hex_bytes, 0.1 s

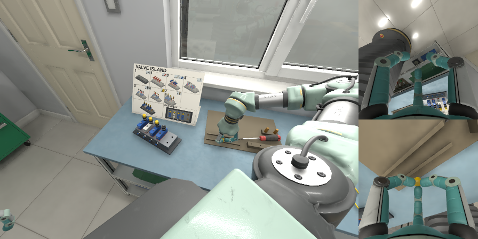R 220 578 415, -1 100 0, 16 0 -99, 11, tips 0 -15 133, 11 6 133, -11 6 133. L -455 434 32, 0 100 -1, -93 0 37, 41, tips 0 28 146, 25 -14 147, -25 -15 147. Base. Head -38 46. Camera 1394, 0 72 70, 100 0 0

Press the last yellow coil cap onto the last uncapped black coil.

6EC7A3791800800800FFF8008008008008008008008008007FF806803800800800B4F800800800800800800800800800800800800800800
